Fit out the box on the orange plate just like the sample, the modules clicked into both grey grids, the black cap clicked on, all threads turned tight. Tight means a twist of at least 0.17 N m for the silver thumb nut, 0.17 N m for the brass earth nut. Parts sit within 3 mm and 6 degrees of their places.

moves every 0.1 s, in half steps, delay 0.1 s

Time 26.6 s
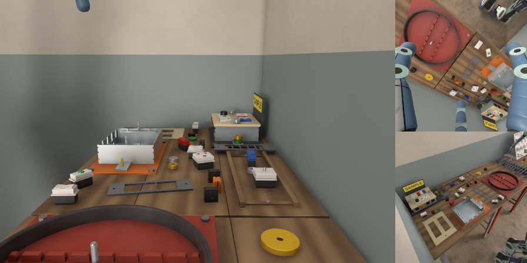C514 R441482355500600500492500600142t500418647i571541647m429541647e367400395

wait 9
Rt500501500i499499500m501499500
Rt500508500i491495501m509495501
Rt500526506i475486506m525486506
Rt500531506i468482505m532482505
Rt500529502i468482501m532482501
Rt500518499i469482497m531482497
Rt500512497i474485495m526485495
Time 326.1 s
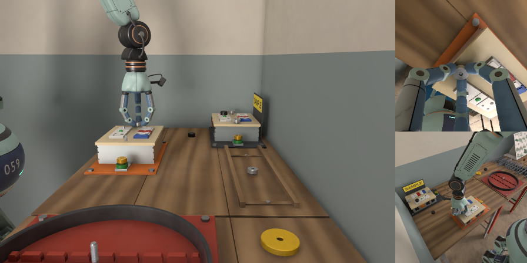C514 R455549474500600501495501400018t500483646i514508646m485510646e414416445

R498500499500604500500
R497500501500566500500
hold
hold
hold
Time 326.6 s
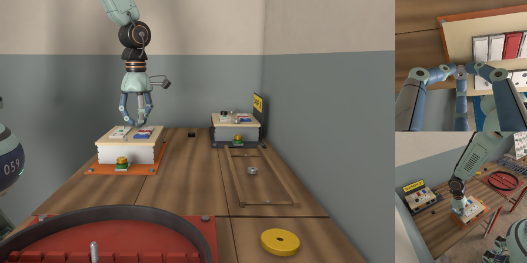C514 R455549474500600500438500421018t500483646i514508646m485509646e414416445

R497496501t500510496i485494493m512490493
R498496499500496500500t500499500i499500500m501500500
R497494501500492500500t500498500i502501500m498501500
R499492502500486500500t500497499i503502499m497502499
R500492500500470500500t500497499i503502499m496502499
R500496500500450500500m497502500
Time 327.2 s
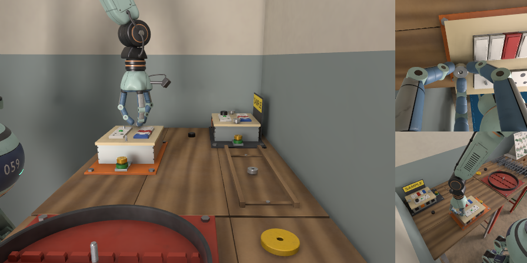C514 R455548474500600500445500416025t500479646i517509646m483511646e413415445

R500498500500422500500i503502500
R500500500500400500500t500499501m498500501
R500500500500392500500
R500500500500388500500t500499501
R500500500502388501500i501501500
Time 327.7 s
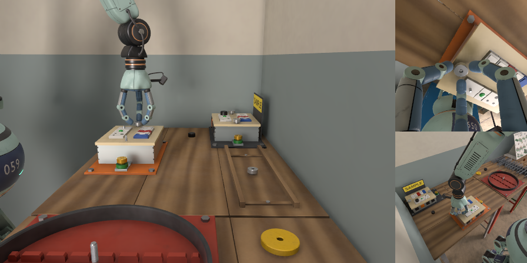C514 R455548474500600500525500403031t500476647i520511646m480512646e413415445

R500500500502388501500
R500500500500388500500
R500500500500388500500
R500500500500386500500
R500500500500388500500
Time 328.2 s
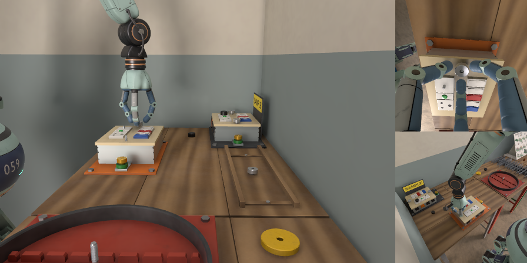C514 R455548474500600500596500474032t500476647i521512646m480512647e413415445

R500500500500388500500
R500500500500388500500
R500500500500388500500
R500500500500386500500
R500500500500386500500
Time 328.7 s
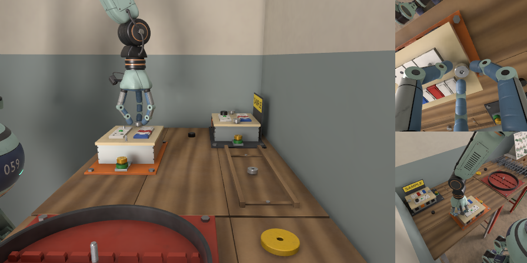C514 R455548474500600500571500570032t500476647i521512646m480512647e413415445

R500500500500388500500
R500500500500390500500
R500500500500388500500
R500500500500388500500
R500500500500388500500
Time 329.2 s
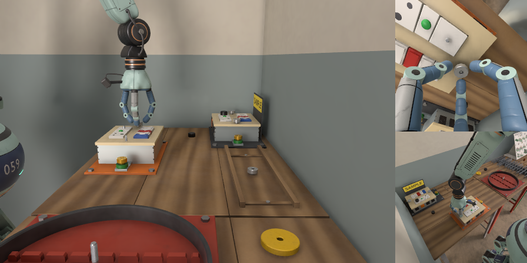C514 R455548474500600500474500597032t500476647i521512646m480512647e413415445

R500500500500388500500
R500500500500388500500
R500500500500388500500
R500500500500388500500
R500502500500388500500
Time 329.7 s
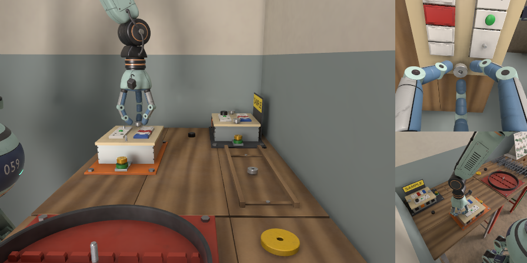C514 R455548474500600500403500526032t500476647i521512646m480512647e413415445

R500502500500396500500
R500502500500436500500
R500502500500474500500
hold
hold
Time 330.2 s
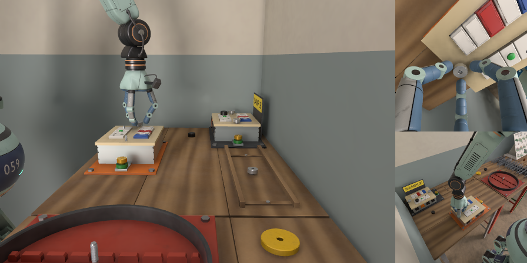C514 R455548474500600500406500465032t500476647i521512646m480512647e413415445

R500504500500502500500t500506500i495497500m504498500
R500506500500504500500i492495500
R500506500500508500500t500506500i496498500m504498500
R500502500500514500500t500501500i496498500m504497500
R500500500500530500500i500501500m504497500
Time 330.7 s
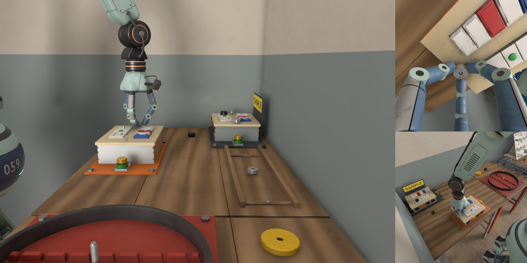C514 R455549474500600500405500470022t500481647i516509647m483510647e414416445

R500500500500550500500t500507497i494496497m505497497
R500500500500578500500t500515493i484491491m515491491
R500500500500600500500t500518491i480489488m518489488
R498500499500610500500t500518491i480489488m518488488
R498500499500610500500t500519490i478487486m520487486
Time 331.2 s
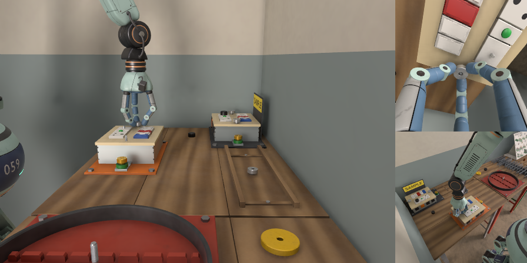C514 R455549475500600500406500535019t500482646i515509646m485509646e414416445

R500500500500612500500t500521489i477486484m523486484
R500500500500614500500t500522488i476485483m524485483
R500498500500614500500
R498498499499612502500
R498500499499612502500
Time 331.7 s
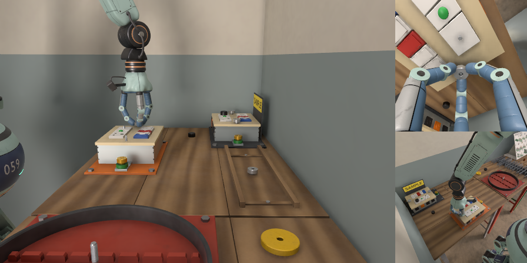C514 R455549475500600500483500599018t500483646i514508646m485509646e414416445

R499500497500612500500
R499498497500614500500
R498498499500614500500
R498500499500614500500
R498498499500612500500
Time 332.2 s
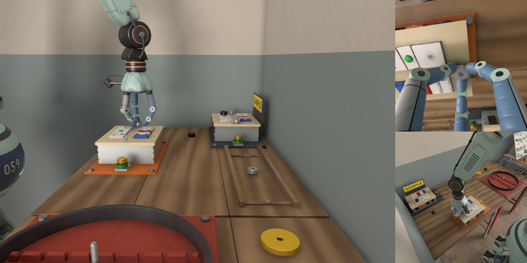C514 R455549475500600500577500563018t500483646i514508646m486510646e414416445

R499498497500612500500
R499500497500612500500
R498500499500614500500t500521489m523483484
R498498499500612500500
R498498499500614500500
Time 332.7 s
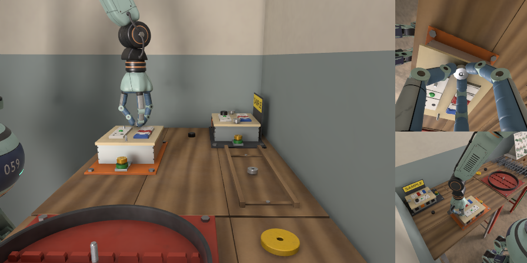C514 R455550475500600500593500464018t500483646i515508646m486510646e414416445

R498500499500612500500
R498500499500612500500
R498498499499612502500
R498498499499612502500
R498500499500612500500
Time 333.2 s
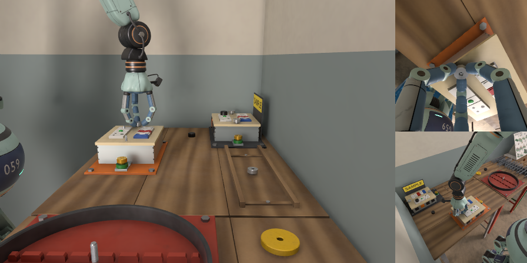C514 R455550475500600500516500401018t500483646i515508646m486509646e414416445

R498500499500612500500
R498498499500606500500
R498498499500566500500
R498500499500526500500
hold
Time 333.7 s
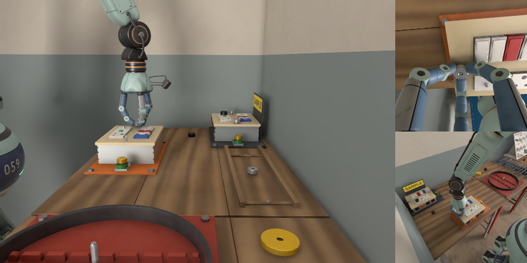C514 R455550474500600501439501421018t500483647i515508646m486509646e414416445

hold
R500498500t500516492i480489488m517488489
R500496500500496500500t500506498i493496497m506496497
R498492499500492500500t500499500i501500500m499500500
R498492499500486500500t500497500i503501500m498501500
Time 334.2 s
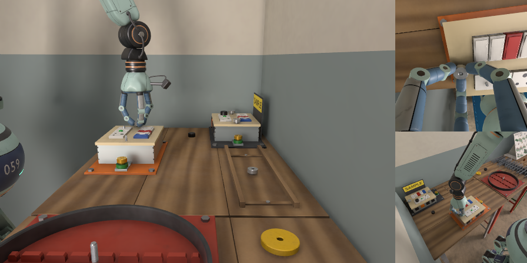C514 R455549474500600501440501420021t500481647i515509646m484509646e414416445

R500492500500470500500t500496499i504502499m496502499
R500494500500450500500t500495499i505503500m495503500
R500498500500422500500
R500500500500400500500t500498500i502502501
R502500501500390500500
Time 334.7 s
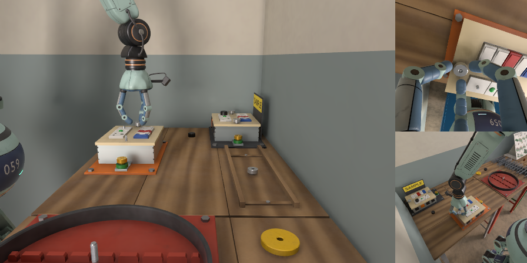C514 R455548474500600501494501400033t500475646i521512646m479512646e413415445

R502500501500390500500t500501500
R500500500500388500500
R500500500500386500500
R500500500500386500500
R500500500500388500500
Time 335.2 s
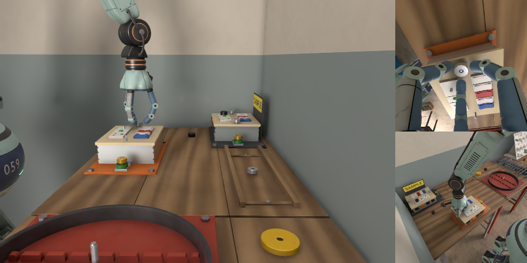C514 R455548474500600500583500445032t500476646i521512647m479512646e413415445

R500500500502388501500
R500500500502388501500
R500500500500388500500
R500500500500388500500
R500500500500386500500
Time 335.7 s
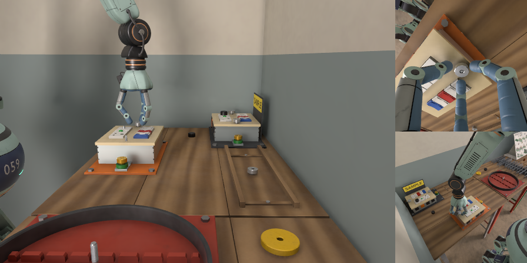C514 R455548474500600500590500544032t500476646i521512647m479512646e413415445

R500500500500386500500
R500500500500388500500
R500500500500388500500
R500500500500388500500
R500500500500388500500
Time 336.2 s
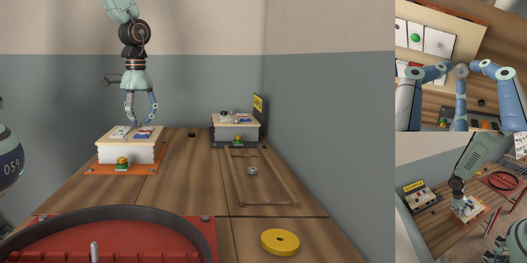C514 R455548474500600500505500600032t500476646i521512647m479512646e413415445

R500500500500388500500
R500500500500388500500
R500500500502388501500
R500500500502388501500
R500500500500386500500
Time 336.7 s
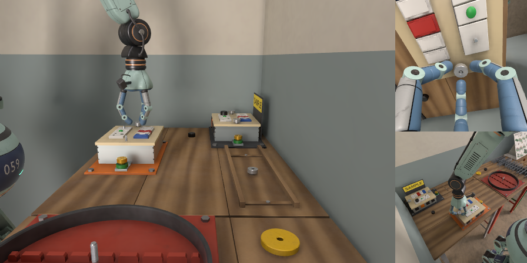C514 R455548474499600501416499555032t500476646i521512647m479512646e413415445

R500500500501388498500
R500502500501388498500
R500504500500396500500
R500502500500434500500
hold
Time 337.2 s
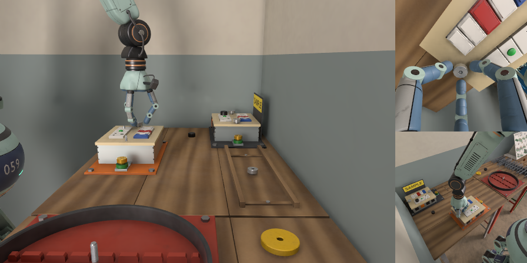C514 R455548474500600500405500467032t500476646i521512647m479512646e413415445

R500500500500496500500
hold
hold
R500504500500502500500t500505500i495497500m504498500
R500508500500504500500m508495500
R500506500500508500500t500505500i495497500m504498500
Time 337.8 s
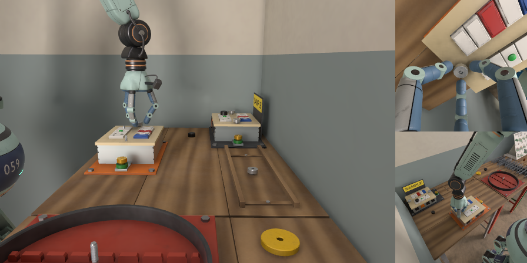C514 R455549474500600500406500466028t500478646i519511647m481511646e414416445

R500502500500514500500t500505500i495497500m504498500
R498500499500530500500t500504498i494497497m505497497
R498500499500548500500t500510495i487492492m513492493
R498500499500576500500t500515492i481490488m518488489
R500500500500600500500
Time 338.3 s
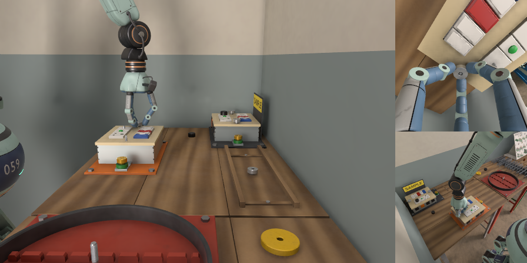C514 R455550474500600501400500496020t500481646i515508646m485509646e414416445

R500500500500610500500t500515492m518489489
R500500500499612502500t500517491i480488487m521488486
R500498500499612502500t500518490i478487485m523486484
R500498500500614500500t500519490i477486484m524485484
R498498499500612500500
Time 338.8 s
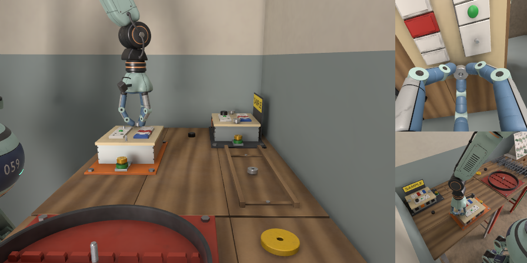C514 R455550475500600500445500583018t500483645i514508646m485509646e414416445

R499498497500612500500
R501498498499612502500
R500498500499614502500
R498498499500614500500
R499498497500614500500
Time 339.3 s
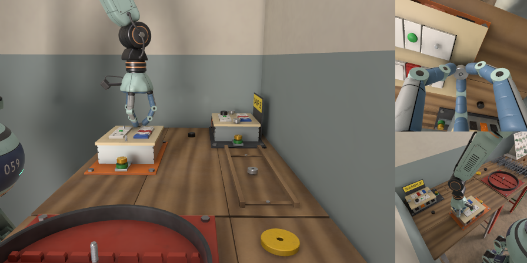C514 R455550475500600500545500589018t500483645i514509646m485509646e414416445

R499498497500612500500
R499498497500612500500
R498498499500612500500
R498498499499614502500
R498498499499612502500
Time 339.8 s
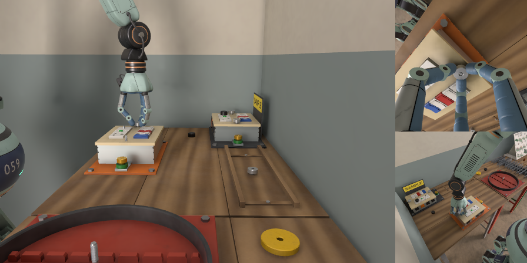C514 R455550475500600500600500506018t500483645i515508646m485509646e414416445

R498498499500612500500
R498498499500612500500
R498498499500612500500
R498498499500612500500
R498498499500612500500
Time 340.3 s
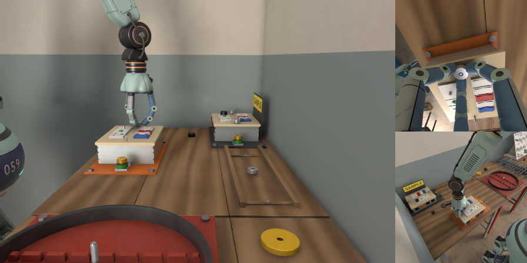C514 R455550475500600500555500416018t500483645i515508646m485509645e414416445

R498498499500612500500
R498498499500612500500i476487484m523484484
R498498499500614500500
R498498499500604500500
R498498499500566500500
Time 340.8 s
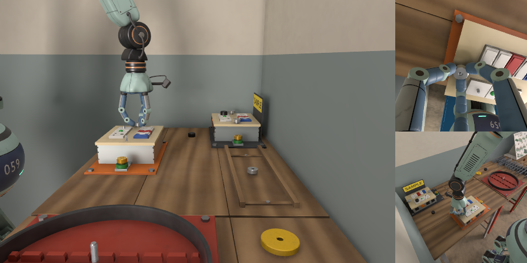C514 R455550474500600501455501411018t500482646i514508646m485508645e414416445

R498498499499524502500
hold
R500498500500500500500
Rt500515493i482490489m518489489
Rt500505498i493496497m507496497
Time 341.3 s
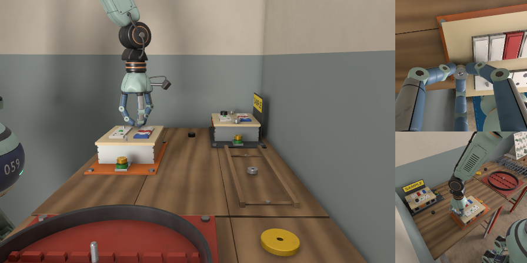C514 R455550474500600501439500421018t500482646i514508646m485508646e414416445

R498496499500496500500t500499500i501500500m499500500
R498492499500492500500t500497500i503501500m498501500
R499492502500486500500t500497500i503502500m497502500
R499494502500470500500t500498499
R500496500500450500500t500499500i503502500m498502500
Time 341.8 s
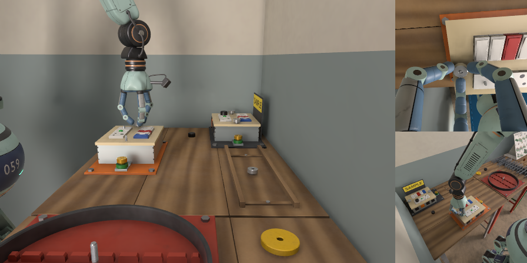C514 R455548474500600500449500414026t500478646i518510646m482510646e413415445

R500498500500424500500t500499500m498502500
R500500500500402500500t500499500i502501500
R502500501500390500500t500498500i502501500
R502500501500388500500
R500500500500390500500
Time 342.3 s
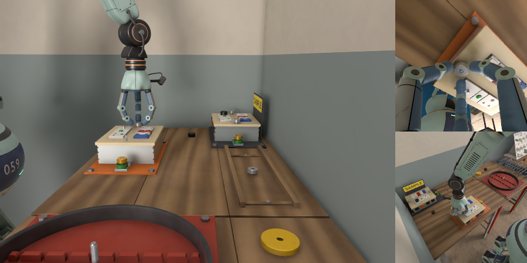C514 R455548475500600500535500406031t500476646i521512646m480511646e413415445

R500500500502390501500m499501500
R500500500502388501500
R501500498500390500500
R500500500500388500500
R500500500500388500500
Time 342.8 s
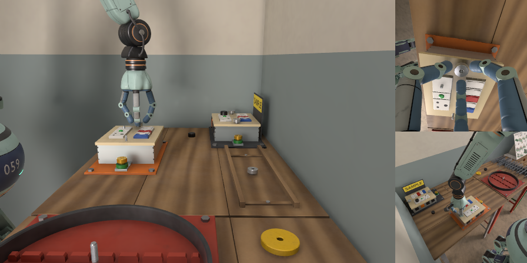C514 R455548474500600500598500482033t500476646i521512646m479512646e413415445

R500500500500388500500
R500500500500388500500
R500500500502388501500
R500500500502388501500
R500500500500388500500
